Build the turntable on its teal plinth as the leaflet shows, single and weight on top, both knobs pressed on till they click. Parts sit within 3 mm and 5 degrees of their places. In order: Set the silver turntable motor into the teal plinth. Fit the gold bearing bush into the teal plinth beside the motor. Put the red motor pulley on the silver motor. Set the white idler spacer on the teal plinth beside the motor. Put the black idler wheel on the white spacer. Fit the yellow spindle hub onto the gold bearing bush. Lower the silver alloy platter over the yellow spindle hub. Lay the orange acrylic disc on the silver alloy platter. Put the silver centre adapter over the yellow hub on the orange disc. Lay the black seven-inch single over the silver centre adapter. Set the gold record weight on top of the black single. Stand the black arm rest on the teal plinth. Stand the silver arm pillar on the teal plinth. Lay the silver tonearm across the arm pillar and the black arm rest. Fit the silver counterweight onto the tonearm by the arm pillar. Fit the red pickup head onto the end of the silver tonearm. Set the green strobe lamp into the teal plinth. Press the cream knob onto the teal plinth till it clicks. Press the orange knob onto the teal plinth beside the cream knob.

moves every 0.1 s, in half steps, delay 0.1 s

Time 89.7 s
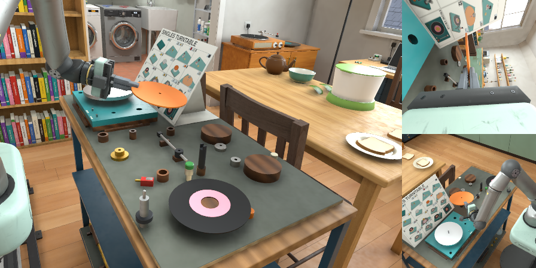C527 R452577472598519505519402496003e409489423

R388502585499470492500
R390510582499466492500
R386518579501460491500
R390522573500458489500
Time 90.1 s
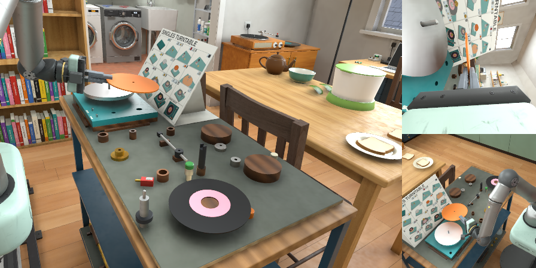C527 R427579490594513530513401501003e399496431

R407522562498462490500
R427518549499470494500
R454512531500480496500
R475506517498490496500
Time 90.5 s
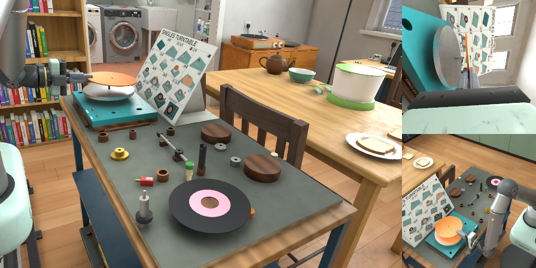C527 R411583501586509550508400504003e392500435

R492502506499496498500
R498500501e507502501
hold
R503500501502500499500
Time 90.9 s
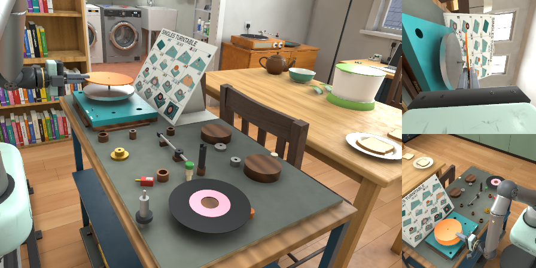C527 R409583502585508553507400505003e392501436

R500500500
hold
hold
R497508499501500497500
R497516499
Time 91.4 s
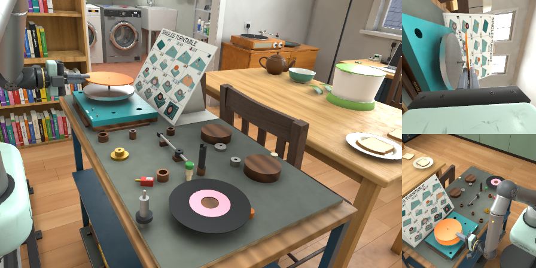C527 R409583502585508553506400504003e392502437

R497516499501500497500
R500512500
R500508500
hold
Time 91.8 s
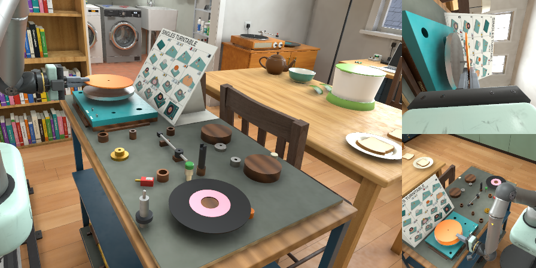C527 R409587502585506553505400504003e390505439

hold
hold
R500508500
R500514500
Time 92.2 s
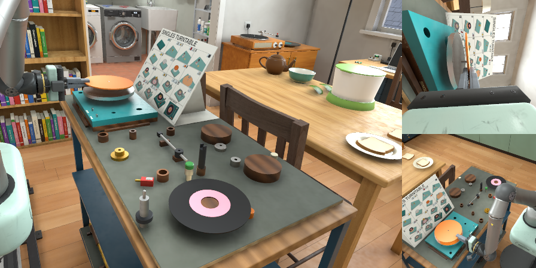C527 R409588502585506553505400504003e390505439

R500516500
R500516500
hold
hold
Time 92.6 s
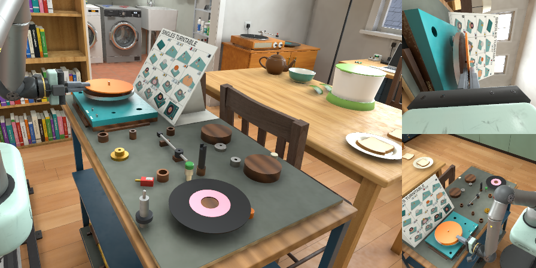C527 R409591502585506553505400504003e390507441

R499500498
hold
R500500500500500500510
R500498500500500500506
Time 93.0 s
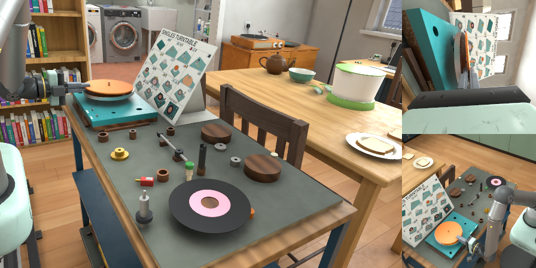C527 R409591502585506553505400504013e390508441

R500498500
hold
R497496499
R492498497
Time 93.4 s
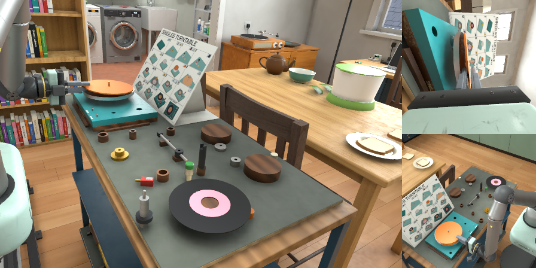C527 R409590502585506553505400504008e390507441

R485500491
R482500488
R482500488
R482500488
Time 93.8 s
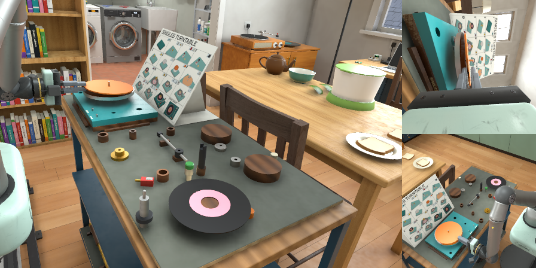C527 R405590500585506553505400504008e388507440

R483500490
R491500493
hold
R500500500
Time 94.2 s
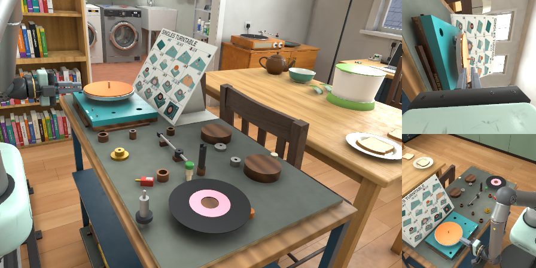C527 R403590498585506553505400504008e387507440

hold
R498496501
R495482498
R495468493501504502500
R514464481508520509500
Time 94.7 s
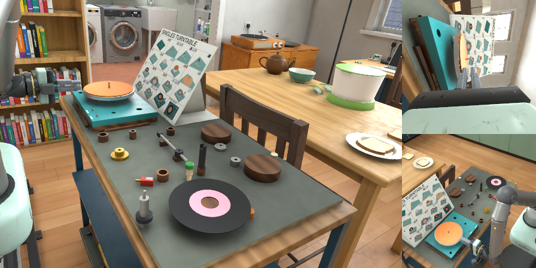C527 R402587497585506552505400503008e386504438

R538468473516538517500e528482488
R559476466523552523500
R570484461527560528500
R570488461528564529500
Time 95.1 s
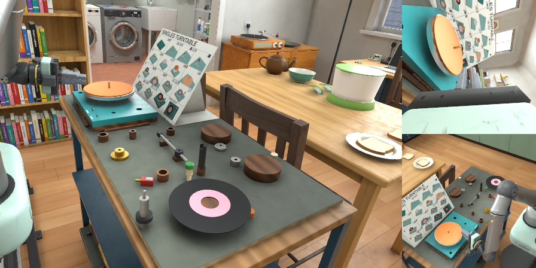C527 R413581490597516520520404482008e394501436

R570488461528564529504
R571492458530564529500
R577498456531564526505
R590506455533564521500
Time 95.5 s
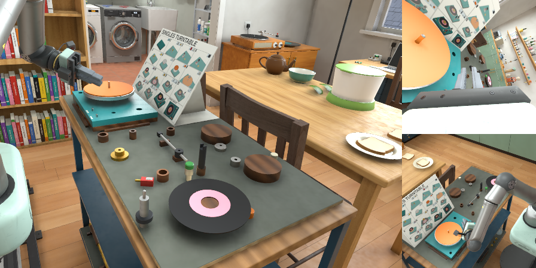C527 R430580481590537479523416450017e405497432

R601514452534564518507
R609522449535564515500
R611524448538564512508
R611524450538564508500e577498467
